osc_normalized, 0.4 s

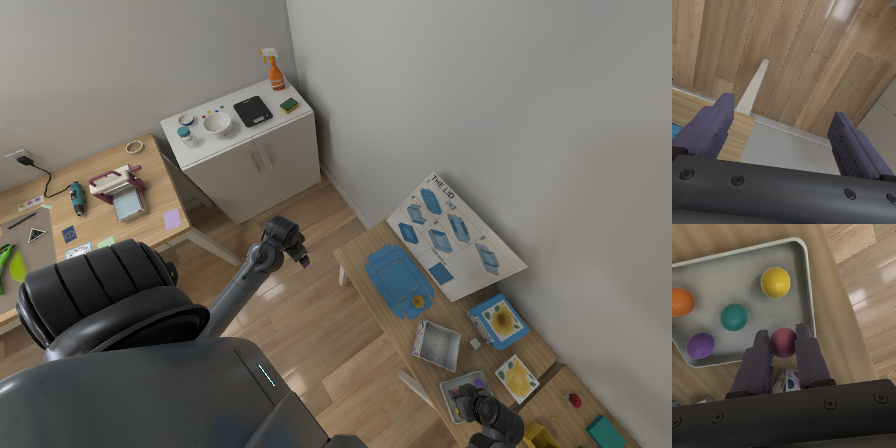R 330 -390 47, 0 0 -100, -86 52 0, 25. L 258 296 181, 0 0 -100, 0 100 0, 94. Base. Camera 202 42 936, 28 28 -92, 71 -71 0

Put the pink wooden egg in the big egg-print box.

[0.153, 0.168, 0.350, 0.010, -0.003, -0.212, 0.67, 0.000, 0.000, 0.000, 0.000, 0.000, 0.000, -1.00, 0.000, 0.000, 0.000]
